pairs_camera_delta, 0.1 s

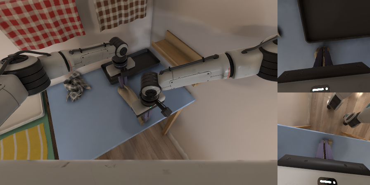R 36 120 592, 0 56 83, -85 43 -30, 5. L -86 -41 701, -2 53 85, 85 -44 29, 7. Base. Head 0 56. Camera 575, 0 -56 -83

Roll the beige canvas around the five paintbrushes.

R: position x=+0 y=+0 z=+0 rotation rx=+0.0 ry=+0.1 rz=+0.0 grip=+1 | L: position x=+0 y=+0 z=+1 grip=-2 | base forward=+0 left=+0 turn_left=+0.0
